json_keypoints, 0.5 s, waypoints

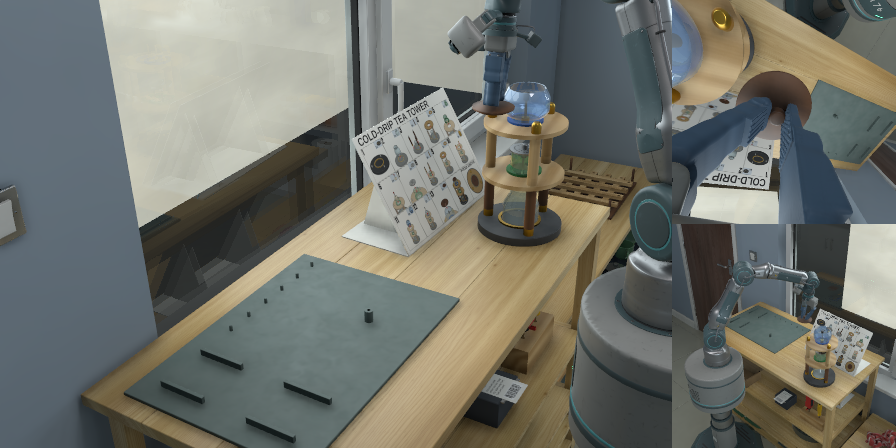R 493 -267 373, -1 18 -98, -13 97 18, 16. Base. Camera -195 1255 946, 52 -72 -46, -82 -57 -4
{"arm": {"points": [494.9, -288.6, 491.3, 495.8, -285.0, 370.0, 491.0, -249.7, 376.4]}, "base": [0.0, 0.0, 0.000]}

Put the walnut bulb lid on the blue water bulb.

{"arm": {"points": [482.1, -425.8, 549.8, 482.4, -420.3, 429.0, 478.5, -391.4, 433.9]}, "base": [0.1, 0.0, 0.000]}
